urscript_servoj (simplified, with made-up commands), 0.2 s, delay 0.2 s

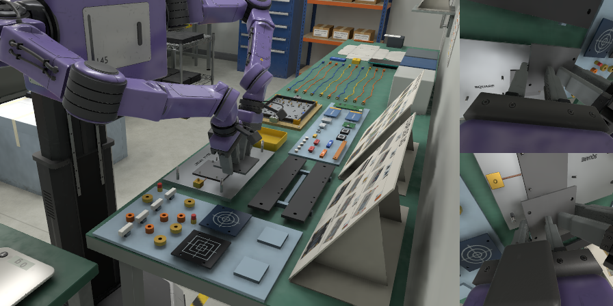R joints 79 8 76 94 -81 -67 -84, 380 132 85, -5 32 -95, -15 93 33, 32. L joints 101 71 48 129 -85 -53 -102, 370 203 86, 6 -33 -94, 15 -93 33, 33. Torso joints 820. Base. Camera 930 -688 597, -50 75 -44, 82 58 4
right: servoj([1.3756, 0.1347, 1.3258, 1.6326, -1.4057, -1.1612, -1.4601])
right: rq_move(168)
left: servoj([1.7703, 1.2428, 0.8381, 2.2457, -1.4786, -0.9305, -1.7735])
left: rq_move(167)
set_torso([0.820])
set_base([0.000, 0.000, 0.0000])

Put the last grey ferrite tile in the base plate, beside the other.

right: servoj([1.3545, -0.1279, 1.3033, 1.5563, -1.4781, -1.1556, -1.2469])
right: rq_move(174)
left: servoj([1.7793, 1.7608, 0.7892, 2.3926, -1.4750, -1.1252, -2.0630])
left: rq_move(173)
